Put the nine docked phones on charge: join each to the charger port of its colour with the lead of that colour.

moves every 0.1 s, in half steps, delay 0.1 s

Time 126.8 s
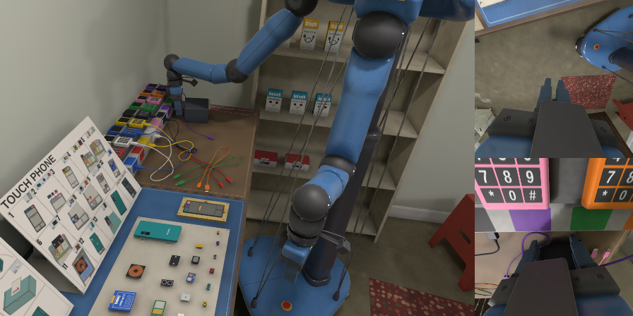C533 R448688629512599501493500600061e511619592 L547669387500600500549500587013e583635454

R500500500
R500500500
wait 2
R512498501
R524498501
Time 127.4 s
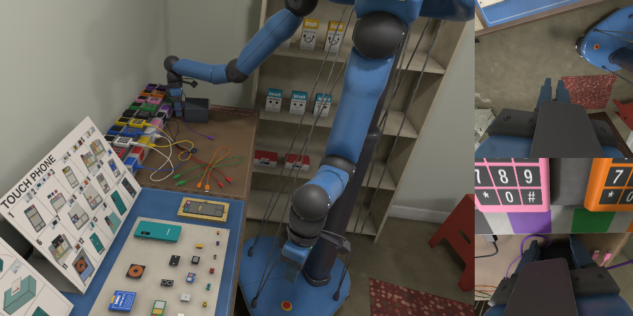C533 R448689629512599501493500600061e511619592 L547669387500600500549500587013e583635454

R530500503
R530500503
R541504501
R545504502499498496500
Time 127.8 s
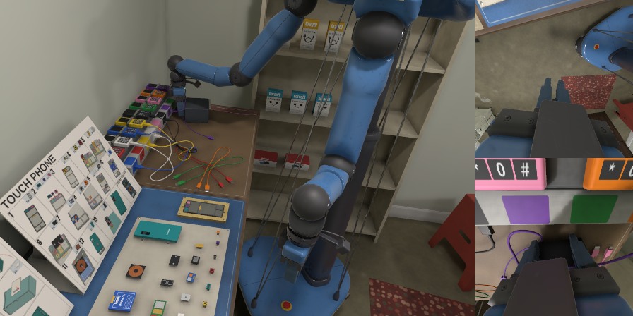C533 R451688629510599501493499600061e516623591 L547670387500600500549500587013e583635454

R538502503
R533502501
hold
hold
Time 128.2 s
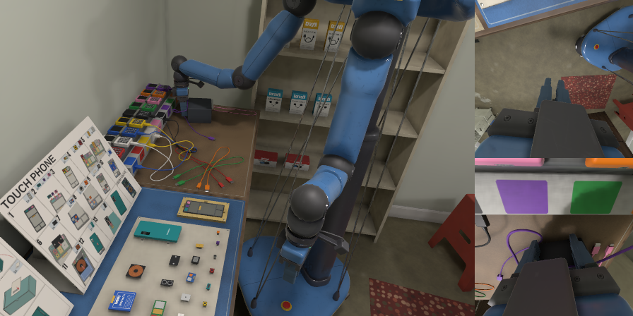C533 R455689629509600501492500600061e519625590 L547670387500600500549500587013e583635454

hold
hold
hold
R500492500500500498500
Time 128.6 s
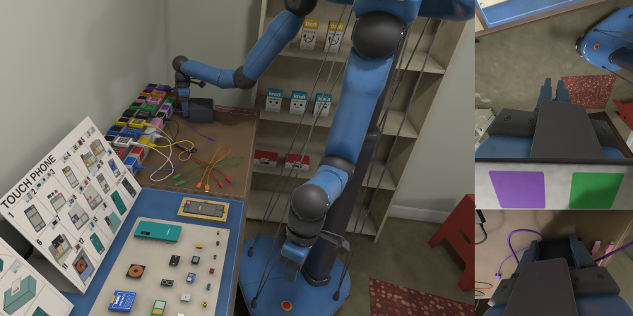C533 R456689630510599501492500600062e520625590 L547669387500600500549500587013e583635454

R488478499500500502500
R484450500498500510500
R487428501499500514500
R494434501499500512500
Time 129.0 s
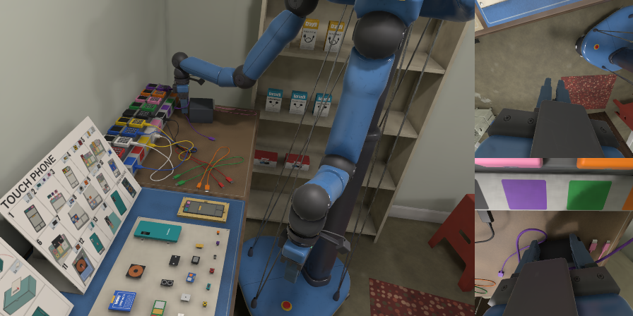C533 R454683630507600500492500600061e519624590 L547669387500600500549500587013e583635454

R498450498498500508463
R515470495499496504500
R533486491500486502500
R539496474500462500500
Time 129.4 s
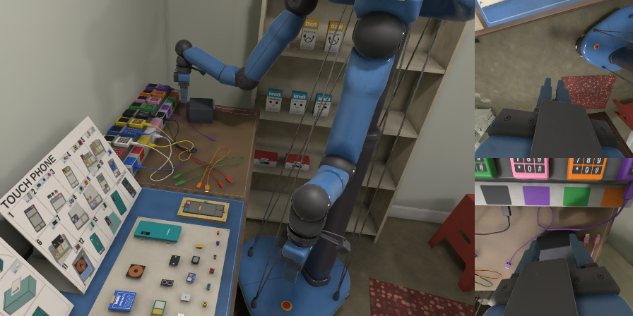C533 R454672629500600500490500600061e522626589 L547669387500600500549500587013e583635454

R536498457500436500500
R540500443500416500500
R545500436500406498500
R546500434500402498500
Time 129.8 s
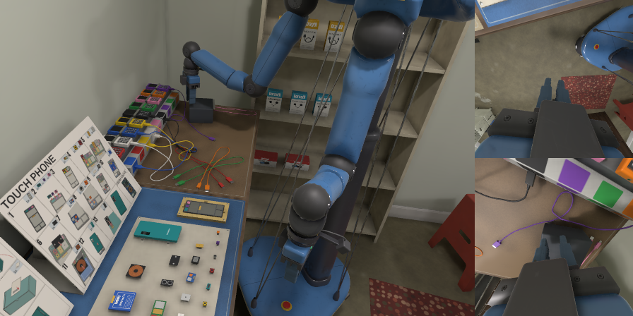C533 R463671621499600500448500585024e531631583 L547669387500600500549500587013e583635454

R546500434500400500500
R548500435500400500500
R548500435498400500500
R546500434498400500500
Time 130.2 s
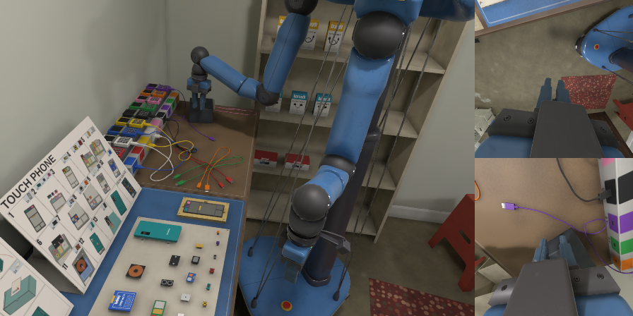C533 R473671606500600501403499525024e544635574 L547669387500600500549500587013e583635454

R546502434500400500500
R545510436500402498500
R542520440500406498500
R536534449498420500500
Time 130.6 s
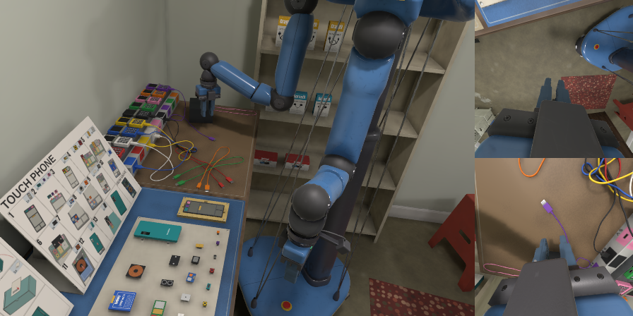C533 R484672591500600501413500451024e557636569 L547669387500600500549500587013e583635454

R529542462498436500500
R520536474498456500500
R512524484500474500500
R506512491500488500500
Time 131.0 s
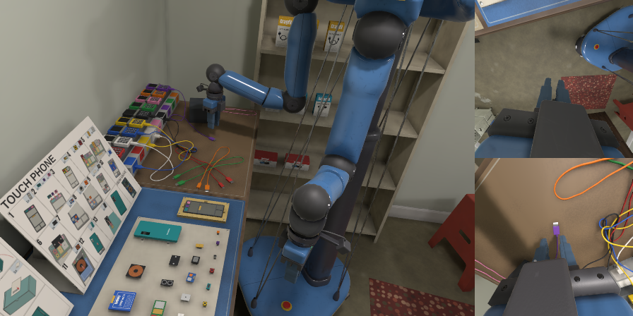C533 R490680582500600500448500415024e567635566 L547669387500600500549500587013e583635454

R503506495
hold
hold
hold
